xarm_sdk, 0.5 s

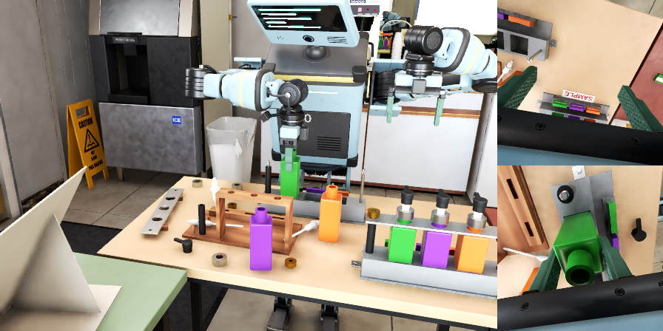R 476 -22 148, 0 0 -100, -100 2 0, 50. L 441 300 292, -1 0 -100, 0 100 0, 110. Base. Camera 1664 152 576, -91 -23 -34, -24 97 0
right.set_servo_cartesian([475.9, -21.5, 148.4, 179.8, 0.0, -91.1])
right.set_gripper_position(388)
left.set_servo_cartesian([441.0, 299.7, 291.8, -179.9, -0.3, -179.9])
left.set_gripper_position(850)
base.move(0.0, 0.0, 0.0)

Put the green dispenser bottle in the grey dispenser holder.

right.set_servo_cartesian([476.0, -21.6, 138.6, 179.8, 0.1, -91.1])
right.set_gripper_position(357)
left.set_servo_cartesian([441.0, 299.8, 291.7, -179.9, -0.3, -179.9])
